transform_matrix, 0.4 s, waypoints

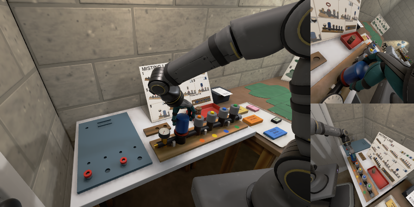R 359 174 944, 0 1 -100, 36 -93 -1, 61, tips 13 2 105, 20 76 105, 5 75 105. Camera -81 320 1283, 86 -8 -50, -11 -99 -3
matrix: 0.934 0.357 -0.002 0.359 0.357 -0.934 0.008 0.174 0.001 -0.009 -1.000 0.944; gripper: 0.061; thumb: 0.013 0.002 0.105; index: 0.020 0.076 0.105; middle: 0.005 0.075 0.105

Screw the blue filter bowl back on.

matrix: 0.150 0.989 -0.005 0.359 0.989 -0.150 0.004 0.173 0.003 -0.006 -1.000 0.944; gripper: 0.059; thumb: 0.013 0.003 0.105; index: 0.020 0.075 0.105
